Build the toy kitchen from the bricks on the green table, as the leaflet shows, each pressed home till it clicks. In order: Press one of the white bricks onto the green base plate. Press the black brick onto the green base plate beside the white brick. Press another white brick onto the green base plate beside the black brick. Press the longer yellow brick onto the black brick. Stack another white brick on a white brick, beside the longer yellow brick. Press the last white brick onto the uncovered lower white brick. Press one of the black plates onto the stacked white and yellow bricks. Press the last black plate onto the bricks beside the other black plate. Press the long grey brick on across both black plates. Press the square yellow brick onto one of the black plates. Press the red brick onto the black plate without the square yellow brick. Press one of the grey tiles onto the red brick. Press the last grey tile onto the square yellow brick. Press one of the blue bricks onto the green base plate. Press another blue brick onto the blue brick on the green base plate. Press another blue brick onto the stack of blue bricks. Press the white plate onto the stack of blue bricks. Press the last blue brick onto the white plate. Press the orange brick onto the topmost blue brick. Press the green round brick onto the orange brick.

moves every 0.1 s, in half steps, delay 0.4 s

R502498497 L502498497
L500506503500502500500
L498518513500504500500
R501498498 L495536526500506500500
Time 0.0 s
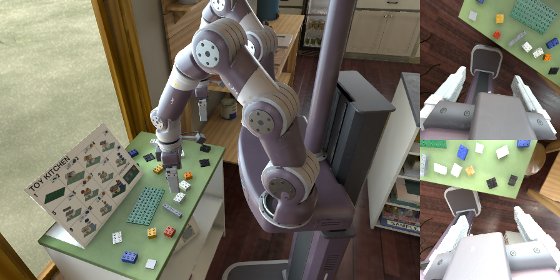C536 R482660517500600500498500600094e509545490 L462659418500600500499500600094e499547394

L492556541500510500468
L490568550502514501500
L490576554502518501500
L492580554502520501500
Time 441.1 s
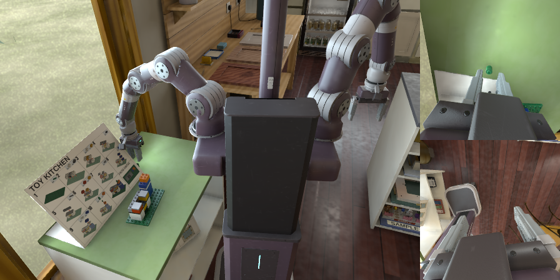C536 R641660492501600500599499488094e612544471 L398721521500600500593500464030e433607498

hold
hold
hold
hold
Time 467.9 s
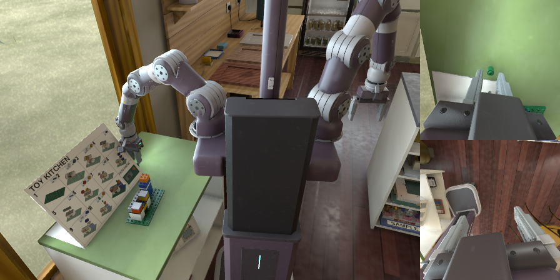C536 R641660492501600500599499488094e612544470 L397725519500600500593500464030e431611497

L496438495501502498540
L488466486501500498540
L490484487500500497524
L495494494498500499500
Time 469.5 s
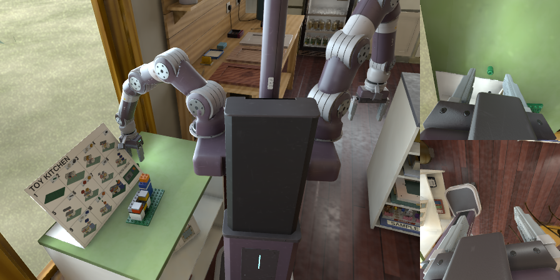C536 R641660492501600500599499488094e612544470 L397723520501600499593499464054e432609498

hold
hold
L504478505
L506454512
L506434509
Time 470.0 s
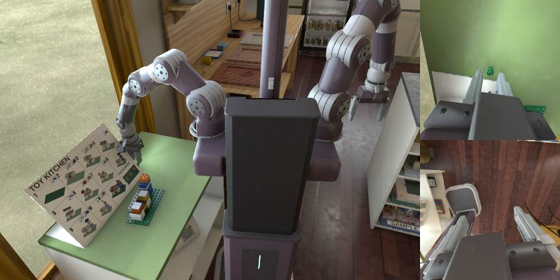C536 R641660492501600500599499488094e612544470 L397725519500600500593500464030e431611497

L505424504500500500540
L500438493500500500540
L495462484498500499540
L494484488498500499524
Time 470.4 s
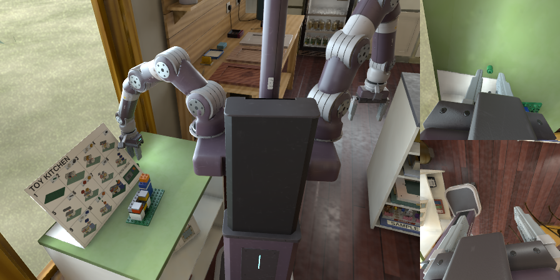C536 R641660492501600500599499488094e611544470 L398717521500600500593500464030e433604497

hold
hold
L501498498
L503500500
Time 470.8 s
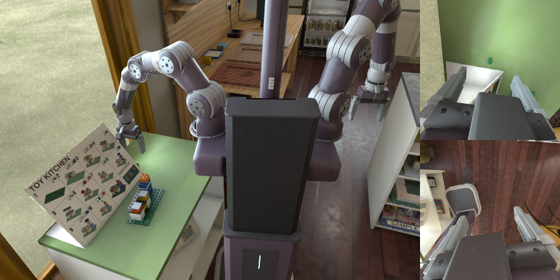C536 R641660492500600500599500488094e611544470 L397708520500600500593500464094e434597496

L507510508
L510526513501500498500
L505552506
L497572498502500501460
L494566491502500501460
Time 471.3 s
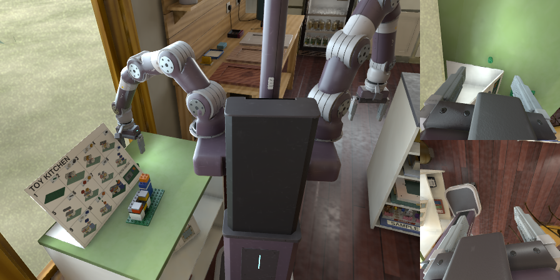C536 R641660492501600500599499488094e612544470 L398708520500600499593500464094e434597496

L494546488502500501460
L497522490500500500469
L499504494
hold
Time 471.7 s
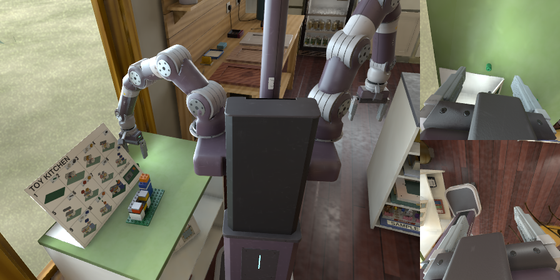C536 R641660492500600500599500488094e612544470 L398721521501600500593499464076e432609498

hold
hold
hold
L506478505
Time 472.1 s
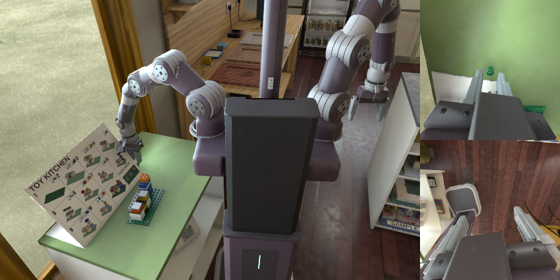C536 R641660492501600500599499488094e612544470 L397725519501600500593499464030e431611497

L513454510500500503500
L514432508
L508424503500500500540
L496440495500500497540
L488464486500500497540
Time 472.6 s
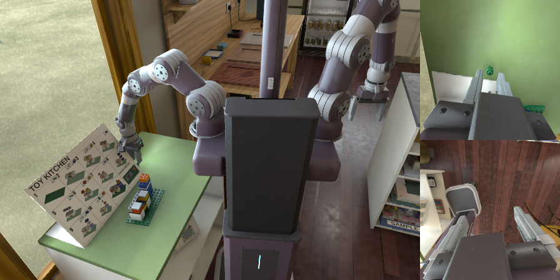C536 R641660492501600500599499488094e612544470 L398724520501600500593499464030e432610497

L488484489500500497524
hold
L500500497500500500500
L501498498
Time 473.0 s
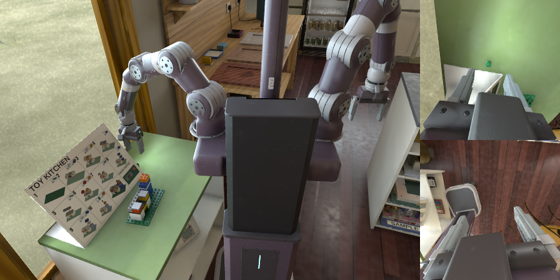C536 R641660492500600500599500488094e612544470 L398709520500600500593500464070e434596496

hold
hold
hold
L506512509
